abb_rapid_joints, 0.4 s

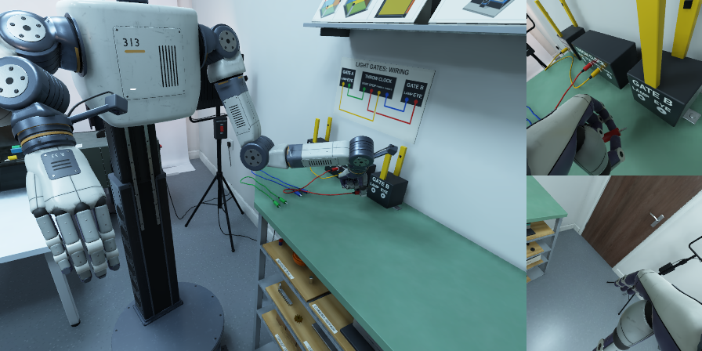R joints 40 65 -42 136 -135 85 -122, 456 -252 261, 0 0 -100, 100 0 0, 96, tips 15 -12 123, 21 106 124, 4 106 125, -13 107 122, -28 104 102. L joints 18 10 27 84 -34 -103 113, 440 544 46, 25 16 -96, 81 -58 12, 1, tips 18 -35 106, 19 -57 107, 7 -45 63, -11 -43 56, -22 -42 51. Torso joints 843. Base. Camera 860 -307 546, -65 61 -45, 67 74 5
T_ROB_R: MoveAbsJ [39.6,65.2,-41.5,135.7,-134.6,84.5,-122.1], vmax, fine, tool0;
T_ROB_R: g_MoveTo 96.0;
T_ROB_R: Set_thumb [14.9,-12.0,123.1];
T_ROB_R: Set_index [21.1,105.6,124.2];
T_ROB_R: Set_middle [3.9,106.3,125.3];
T_ROB_R: Set_ring [-12.6,106.7,121.6];
T_ROB_R: Set_little [-28.2,104.4,102.2];
T_ROB_L: MoveAbsJ [18.0,9.6,27.0,83.8,-34.5,-103.1,113.5], vmax, fine, tool0;
T_ROB_L: g_MoveTo 1.0;
T_ROB_L: Set_thumb [18.0,-34.7,105.6];
T_ROB_L: Set_index [18.9,-56.7,107.4];
T_ROB_L: Set_middle [6.5,-44.6,63.1];
T_ROB_L: Set_ring [-10.6,-43.3,55.7];
T_ROB_L: Set_little [-22.1,-42.0,51.1];
Set_torso [842.8];
Set_base [0.0,0.0,0.0];

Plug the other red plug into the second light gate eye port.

T_ROB_R: MoveAbsJ [39.7,65.1,-41.5,135.8,-134.6,84.6,-122.0], vmax, fine, tool0;
T_ROB_L: MoveAbsJ [33.4,11.6,33.1,60.4,-39.4,-104.6,133.9], vmax, fine, tool0;
T_ROB_L: g_MoveTo 0.0;
T_ROB_L: Set_thumb [19.0,-40.2,103.1];
T_ROB_L: Set_index [19.9,-50.3,104.0];
T_ROB_L: Set_middle [6.5,-44.6,63.0];
T_ROB_L: Set_ring [-10.8,-43.7,55.3];
T_ROB_L: Set_little [-21.7,-42.0,51.3];
